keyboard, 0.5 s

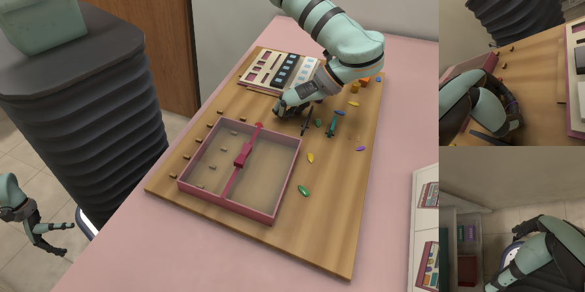R -427 704 311, 88 47 -3, -44 80 -41, 81, tips 13 -10 103, 18 89 104, 3 90 105. L 147 441 491, -8 98 17, 96 3 28, 0, tips 14 -31 90, 16 -44 91, 6 -36 57. Base. Camera 1255, -2 74 67, 100 2 0

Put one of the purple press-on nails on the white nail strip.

L> a2 r1 s1 k1 q4 j3
